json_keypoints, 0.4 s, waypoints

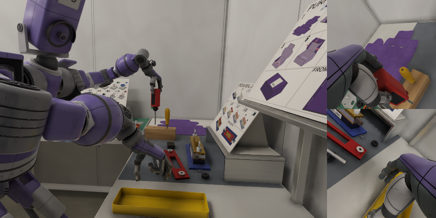R 473 -75 69, -1 4 -100, 96 27 0, 70, tips 15 4 124, 24 89 125, 6 89 126, -10 40 66. L 423 497 297, 0 1 -100, -54 -84 -1, 36, tips 15 -22 124, 23 -73 125, 6 -73 125, -10 -42 56. Base. Camera 544 -658 382, -6 99 -16, 100 7 2
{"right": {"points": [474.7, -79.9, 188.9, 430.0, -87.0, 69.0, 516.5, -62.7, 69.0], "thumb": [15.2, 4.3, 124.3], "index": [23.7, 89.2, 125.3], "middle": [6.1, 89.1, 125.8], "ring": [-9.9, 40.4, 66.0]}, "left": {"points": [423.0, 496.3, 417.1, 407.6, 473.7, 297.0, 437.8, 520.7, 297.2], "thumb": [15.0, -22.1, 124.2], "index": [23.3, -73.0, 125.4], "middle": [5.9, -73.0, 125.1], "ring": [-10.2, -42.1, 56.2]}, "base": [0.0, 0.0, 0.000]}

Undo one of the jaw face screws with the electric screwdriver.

{"right": {"points": [474.7, -80.1, 188.8, 430.0, -87.2, 68.9, 516.6, -62.8, 69.0], "thumb": [15.0, 4.1, 124.4], "index": [23.6, 89.4, 125.3], "middle": [6.1, 89.2, 125.9], "ring": [-9.8, 40.4, 66.1]}, "left": {"points": [472.2, 409.0, 422.1, 456.6, 396.7, 302.0, 488.2, 422.6, 302.3], "thumb": [19.4, -62.8, 107.3], "index": [21.3, -51.0, 119.4], "middle": [5.6, -52.3, 117.5], "ring": [-10.2, -42.4, 55.6]}, "base": [0.0, 0.1, 0.000]}
